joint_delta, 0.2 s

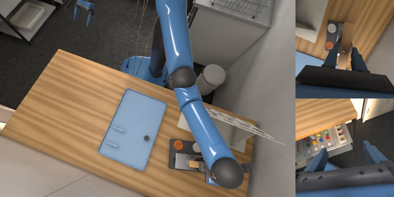R joints 21 -24 125 37 -75 124, 403 -199 963, 58 40 -71, 56 -83 -1, 94. L joints 79 56 55 -12 -106 -114, 164 858 1127, -18 11 -98, 52 85 0, 37. Torso joints 778. Base. Camera 388 687 1761, -19 -27 -95, -91 42 6

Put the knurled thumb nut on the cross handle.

R501500499500500500500 L493509518500475518515 B500500500
